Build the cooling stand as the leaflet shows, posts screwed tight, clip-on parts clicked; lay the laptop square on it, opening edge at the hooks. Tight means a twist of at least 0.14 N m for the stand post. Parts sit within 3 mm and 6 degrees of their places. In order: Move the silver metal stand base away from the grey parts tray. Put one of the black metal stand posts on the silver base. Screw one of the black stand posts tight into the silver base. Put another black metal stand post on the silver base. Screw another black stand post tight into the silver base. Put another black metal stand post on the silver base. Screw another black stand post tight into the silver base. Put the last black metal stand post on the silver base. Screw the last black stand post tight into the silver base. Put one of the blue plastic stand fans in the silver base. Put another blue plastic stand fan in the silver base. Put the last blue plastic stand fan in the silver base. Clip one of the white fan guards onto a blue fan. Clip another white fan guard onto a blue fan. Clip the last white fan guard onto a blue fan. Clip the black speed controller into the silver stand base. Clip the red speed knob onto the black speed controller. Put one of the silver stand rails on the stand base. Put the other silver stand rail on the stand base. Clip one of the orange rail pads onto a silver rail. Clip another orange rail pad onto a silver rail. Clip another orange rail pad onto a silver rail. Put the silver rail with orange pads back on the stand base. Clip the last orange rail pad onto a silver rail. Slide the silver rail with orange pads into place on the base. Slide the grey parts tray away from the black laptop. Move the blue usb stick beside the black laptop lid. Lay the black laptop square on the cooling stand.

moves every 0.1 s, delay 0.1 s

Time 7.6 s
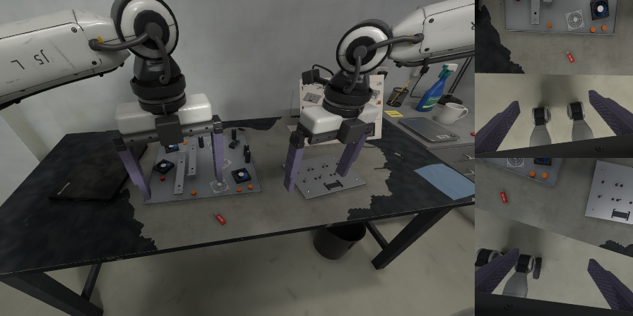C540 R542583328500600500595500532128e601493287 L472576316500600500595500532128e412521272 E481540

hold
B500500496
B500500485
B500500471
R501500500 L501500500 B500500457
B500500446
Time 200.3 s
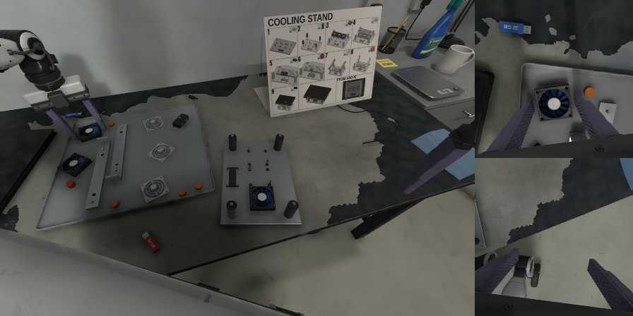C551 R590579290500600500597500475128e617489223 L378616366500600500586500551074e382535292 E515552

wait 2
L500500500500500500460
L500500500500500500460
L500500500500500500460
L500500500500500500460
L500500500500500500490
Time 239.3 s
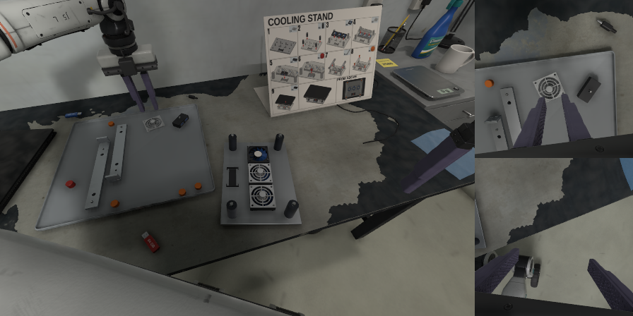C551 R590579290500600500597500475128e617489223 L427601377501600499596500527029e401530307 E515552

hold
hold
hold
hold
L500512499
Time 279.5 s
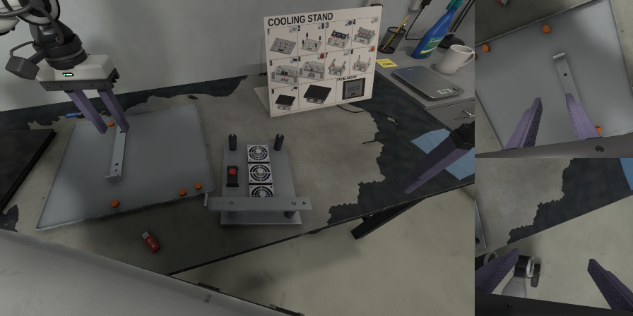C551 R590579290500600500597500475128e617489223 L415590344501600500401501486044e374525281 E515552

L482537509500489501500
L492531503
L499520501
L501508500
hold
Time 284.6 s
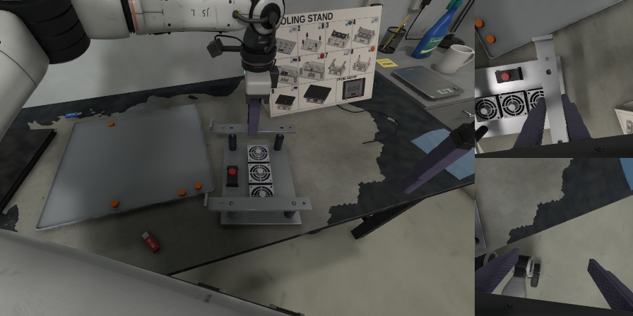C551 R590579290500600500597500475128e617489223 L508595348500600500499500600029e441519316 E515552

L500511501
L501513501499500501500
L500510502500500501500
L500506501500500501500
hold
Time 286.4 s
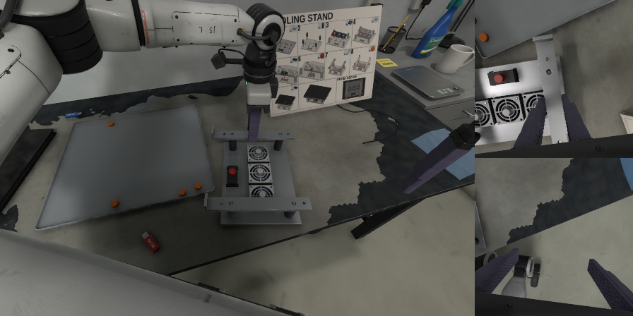C551 R590579290500600500597500475128e617489223 L508600349498600499500501600029e443522316 E515552

L500490500
hold
hold
hold
hold
L501505500
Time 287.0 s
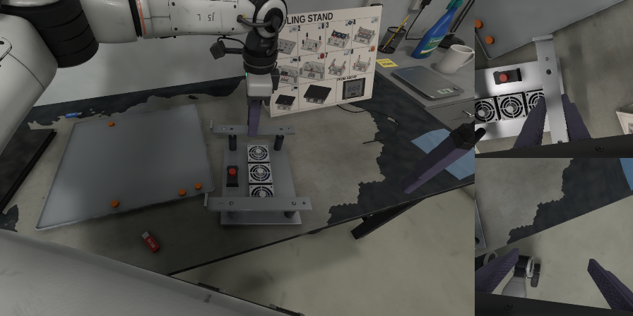C551 R590579290500600500597500475128e617489223 L508597349498600499500501600029e443521316 E515552

L502511500499500500500
L501509500
hold
L500499500500500499500
hold
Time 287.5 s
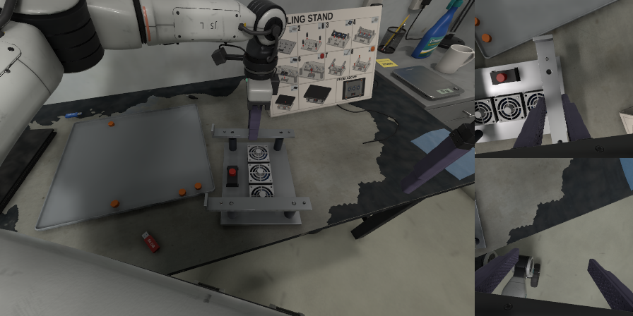C551 R590579290500600500597500475128e617489223 L509600349499600498500502600029e443523316 E515552

L500500500
L500502500
L500505500
L500506500
L500506500
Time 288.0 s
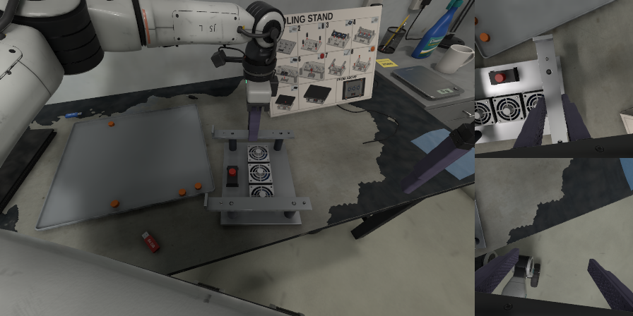C551 R590579290500600500597500475128e617489223 L509602349499600498500502600029e443524317 E515552

hold
hold
L500502500500500500510
hold
hold
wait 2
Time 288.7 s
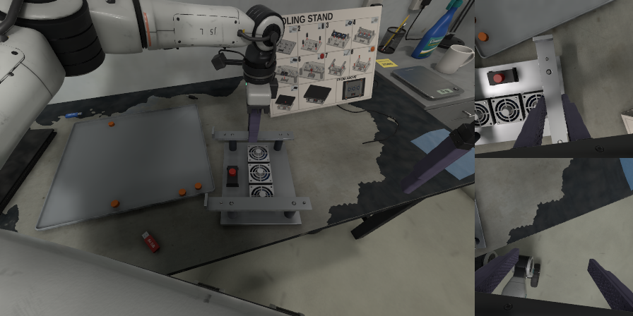C551 R590579290500600500597500475128e617489223 L509602349499600499499501600039e443524317 E515552

hold
L500498499
L498488498500502500500
L494479495500505500500
L482484484500514500500
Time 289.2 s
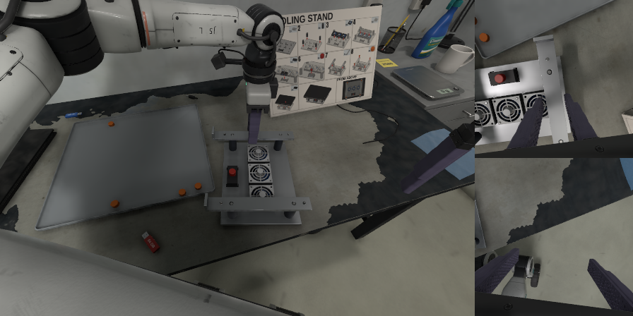C551 R590579290500600500597500475128e617489223 L508599349499600499502501600039e441522316 E515552

L469494473500523500500e461490497
L465499470500528500500e458493495
L467500470500530500500e460496493
L469500471499530500500e463499492
L469501472499530500500e466501491
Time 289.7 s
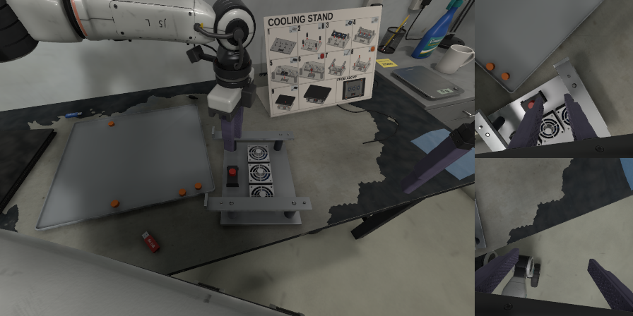C551 R590579290500600500597500475128e617489223 L492596334499600501548500588039e419518313 E515552

L469500472499531500500e466502489
L468501471499531500500e466504487
L469509473499528500500e467506486
L473517476499524500500
L484520485499515500500
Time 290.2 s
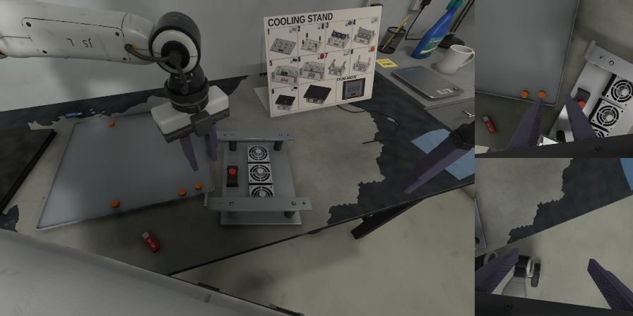C551 R590579290500600500597500475128e617489223 L475599319500600501587499549039e400521306 E515552

L494519494499506501500
L500512499
hold
hold
L499500500
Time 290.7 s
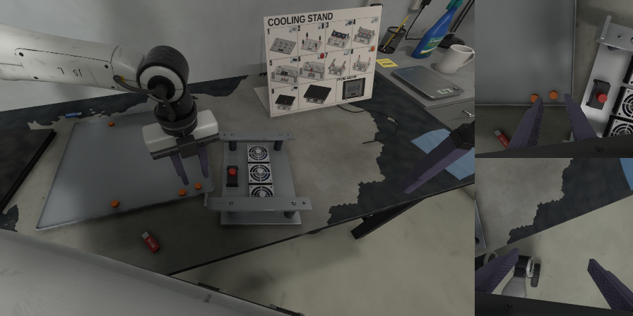C551 R590579290500600500597500475128e617489223 L472605316500600500592500540039e400524306 E515552

L499500500500500500493
L500500500
hold
hold
hold
hold
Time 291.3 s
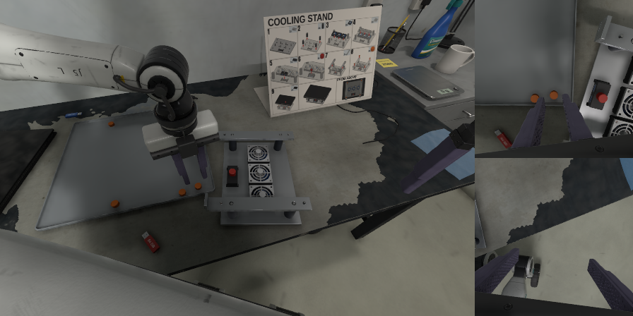C551 R590579290500600500597500475128e617489223 L472605316500600500592500540032e399524306 E515552

L500502500
L499512500
L499522500
L500525500500499499500
L500522500
L500512500
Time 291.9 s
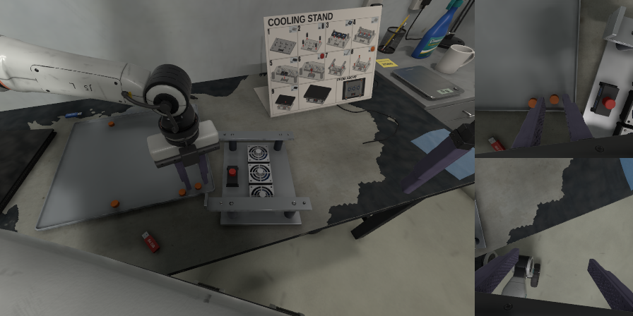C551 R590579290500600500597500475128e617489223 L472615316500600500591500541032e400529307 E515552

L500503500
hold
L500500500
L500500500501500500468
hold
hold
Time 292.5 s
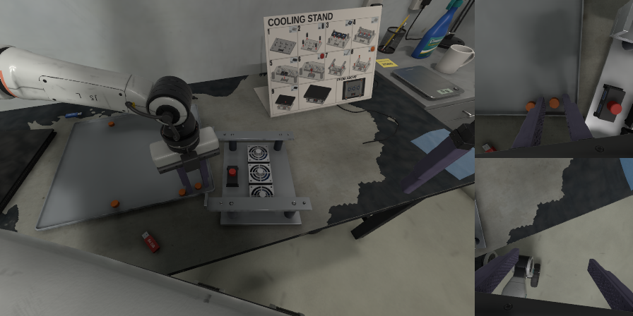C551 R590579290500600500597500475128e617489223 L472617316500600501591500541032e400529307 E515552

hold
hold
hold
hold
hold
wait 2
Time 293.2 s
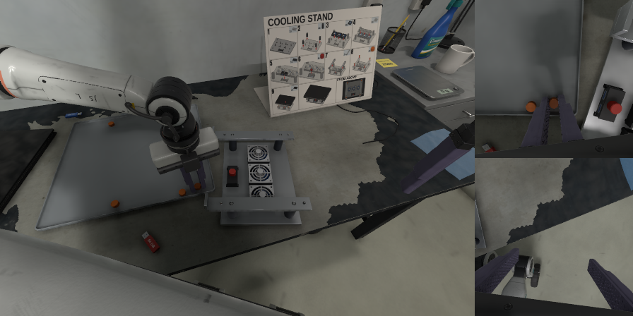C551 R590579290500600500597500475128e617489223 L472617316500600501591500541016e400529307 E515552

L500498500
L501487500500501500500
L503473499500503500500
L508462497499505500500e506481500
L516457495499506500500e514476503
L527461492500507501500
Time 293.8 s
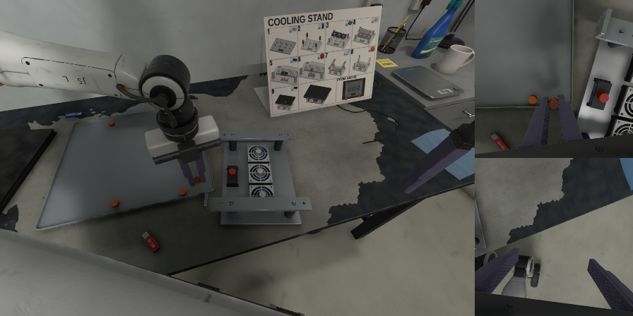C551 R590579290500600500597500475128e617489223 L475603315501600500593499536016e402521307 E515552

L536469488500508501500
L543480486499509500500
L547490485499509499500
L548496484500509499500
L549499484500509499500e549495507
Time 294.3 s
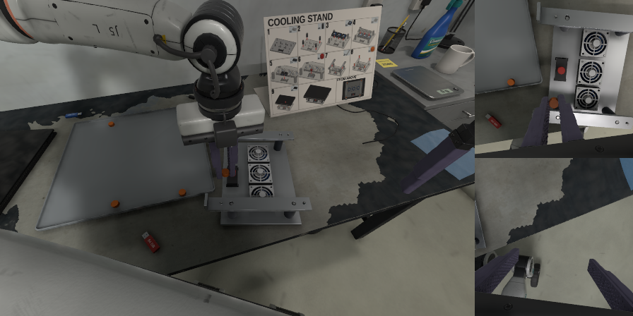C551 R590579290500600500597500475128e617489223 L497591308500600499598501520016e426515314 E515552

L549501484500509499500e550496503
L549501484500508499500
L548500484500507499500
L545500485500506499500
L535500488500504499500
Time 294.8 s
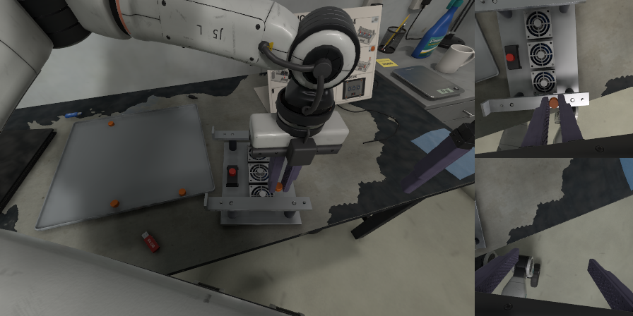C551 R590579290500600500597500475128e617489223 L524591299499600499600501505016e454515313 E515552

L524501493501503499500
L513506498
L505510500
L501507501
hold
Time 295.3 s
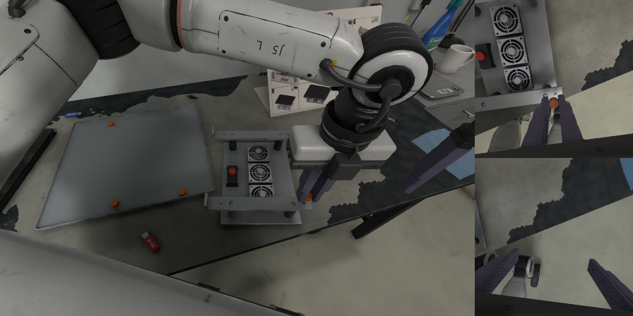C551 R590579290500600500597500475128e617489223 L534593296500600500600500501016e461517312 E515552

hold
hold
L501506501
L502511502
L502512502
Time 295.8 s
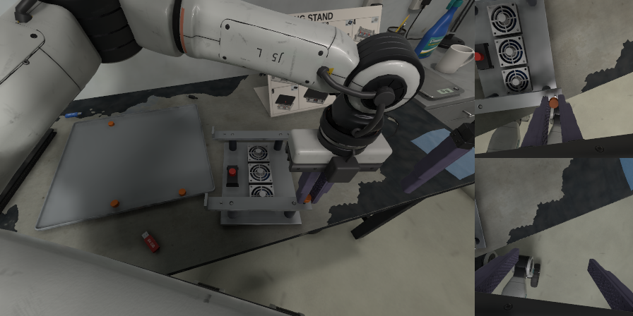C551 R590579290500600500597500475128e617489223 L534596297500600500600500501016e461518312 E515552

L502510501
L501506500
L500502500
hold
L500500500499500500500
hold
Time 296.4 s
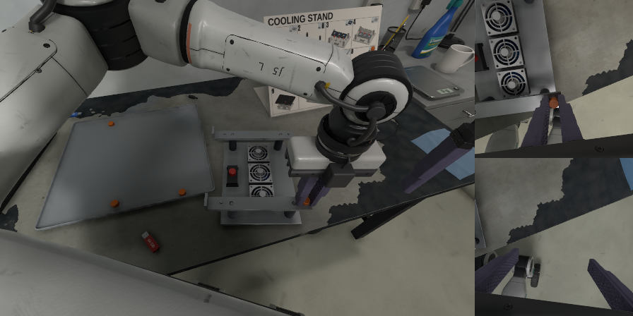C551 R590579290500600500597500475128e617489223 L534599297500600500600500501016e462520313 E515552

hold
L500502500
L500503500
L500504500
L500504500
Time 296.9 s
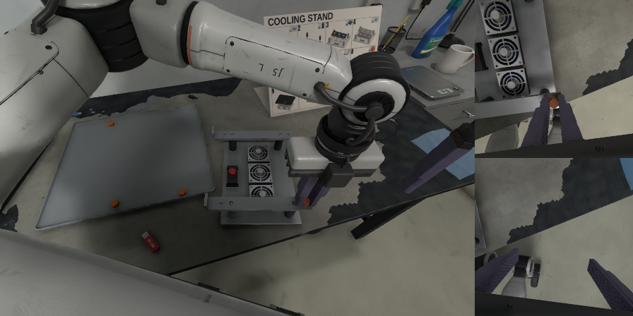C551 R590579290500600500597500475128e617489223 L535600297500600499600500501016e462520313 E515552

hold
hold
L500505500
L500508500
L500510500
L500513500
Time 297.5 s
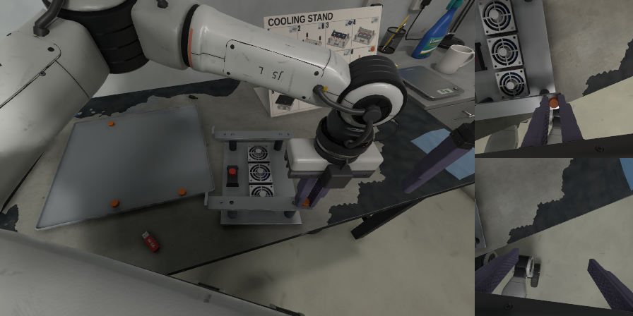C551 R590579290500600500597500475128e617489223 L535601297500600499600500501016e462521313 E515552

hold
L500512500
L500507500
L500502500
L500501500
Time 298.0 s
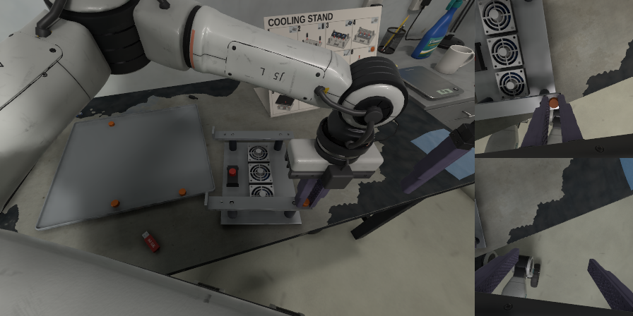C551 R590579290500600500597500475128e617489223 L535600297500600499600500501016e462521313 E515552

hold
hold
hold
L500502500500500500515
hold
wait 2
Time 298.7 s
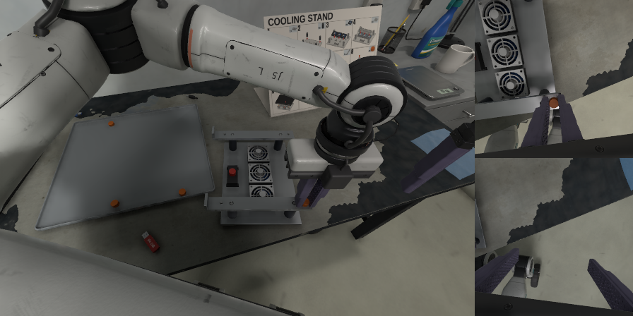C551 R590579290500600500597500475128e617489223 L535600297500600499600500501020e462521313 E515552

hold
hold
L499499500
L498487500e497490499
L494475500
L478477502500499500500
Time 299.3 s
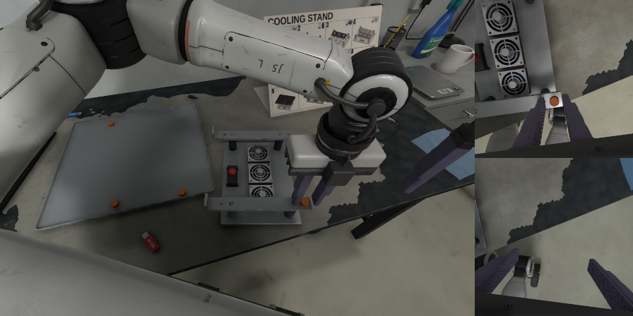C551 R590579290500600500597500475128e617489223 L533595297500600499600500501031e460517312 E515552

L460485504500498500500
L450492505
L448498505500498501500
L447500506
L447501506500498501500e446499496
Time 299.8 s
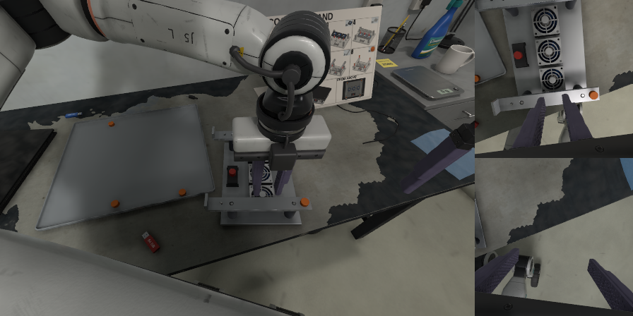C551 R590579290500600500597500475128e617489223 L507591300501600500600499504031e434515315 E515552

L447501505500497501500e447498491
L447500505
L446500505499498501500
L446500505499497501500
L446500505500497501500
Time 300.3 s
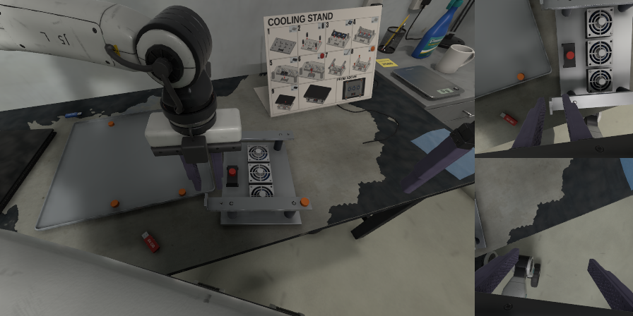C551 R590579290500600500597500475128e617489223 L478591302501600500600499509031e402517306 E515552

L447501505500498501500e450510468
L447501505500498501500e453511463
L446500505500497501500
L446500504
L446500502500498502500
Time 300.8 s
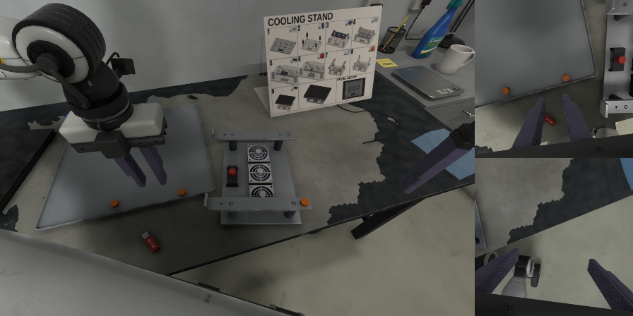C551 R590579290500600500597500475128e617489223 L448591305502600500599498514031e375526283 E515552

L446501500500498502500
L448505498500498501500
L457519497500498501500
L469532498
L483532499
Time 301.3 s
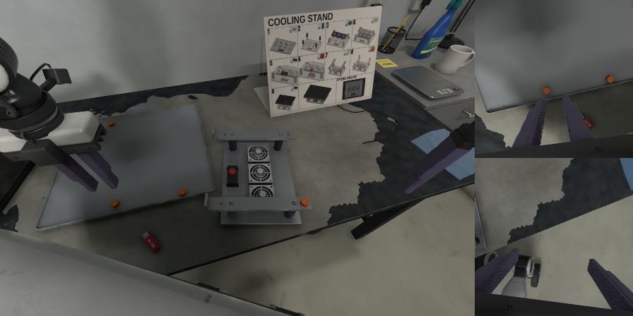C551 R590579290500600500597500475128e617489223 L424599303501600500599499517031e364537258 E515552

L493524499
L498513500
L500504500
hold
hold
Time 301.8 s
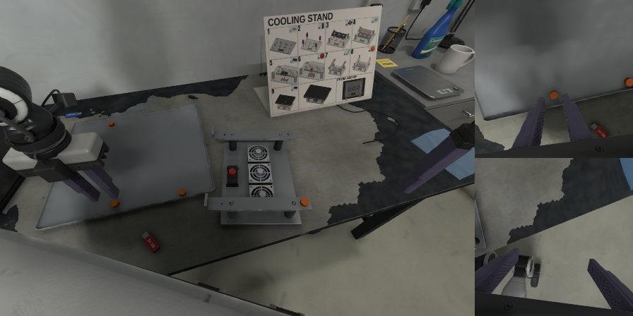C551 R590579290500600500597500475128e617489223 L422605303500600500599500517031e363537256 E515552

L500512501500499500500
L500524501
L500526500
L500521500
L500512500
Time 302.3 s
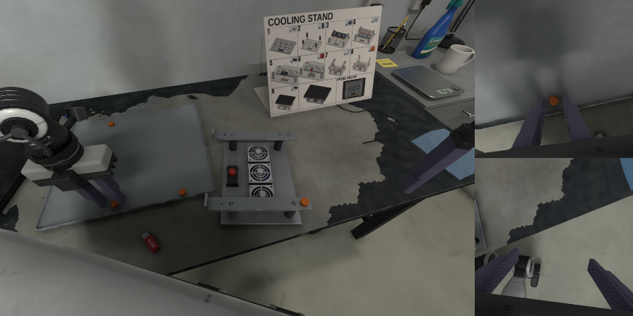C551 R590579290500600500597500475128e617489223 L422616303500600500598500518031e363537258 E515552

hold
hold
L500500500500500500468
hold
hold
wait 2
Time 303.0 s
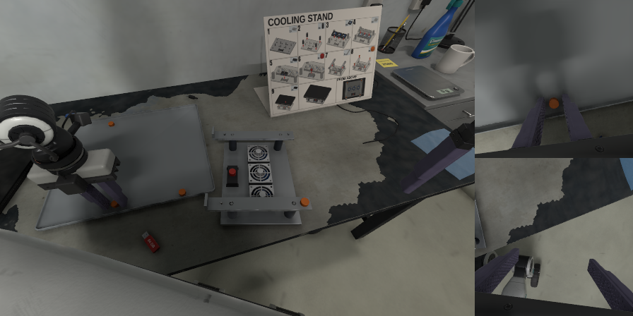C551 R590579290500600500597500475128e617489223 L422617303500600500598500518017e363537258 E515552

hold
L500497500
L501486500
L503474501
L508464503
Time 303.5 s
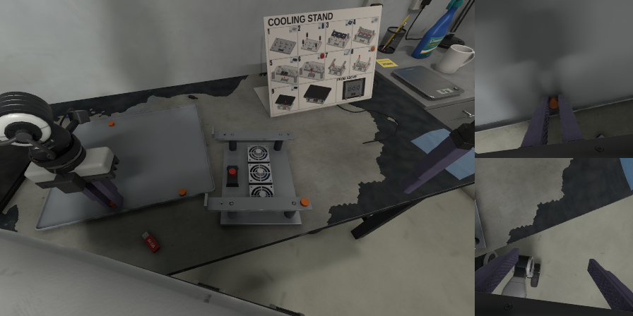C551 R590579290500600500597500475128e617489223 L422612303500600500598500518017e363537257 E515552

L515458506500501501500
L525461510499502501500
L534469514499502500500e518480544
L541479517500502500500e524475548
L545488518500502499500
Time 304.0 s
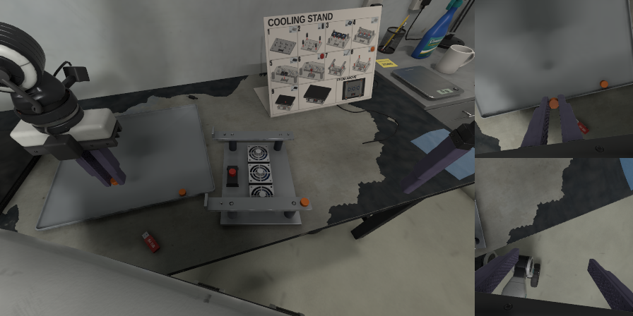C551 R590579290500600500597500475128e617490223 L436593309499600500599501515017e371529277 E515552

L547495519500502499500
L548499519500502499500
L548501519500503499500
L547501519501503499500
L547501519501502499500e542490529
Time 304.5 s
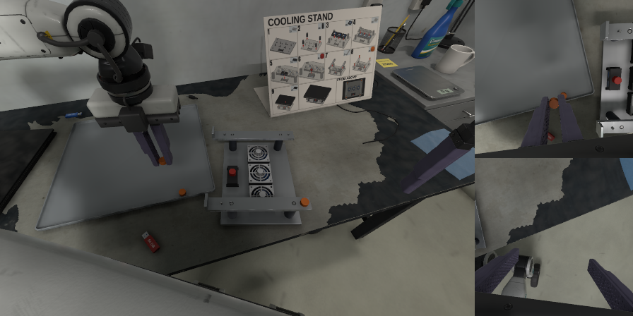C551 R590579290500600500597500475128e617489223 L462591319499600499599501511017e393521300 E515552

L548500519501502499500e545491526
L548500520501502499500e544494522
L547501520500503499500
L547500519
L547500519501502499500
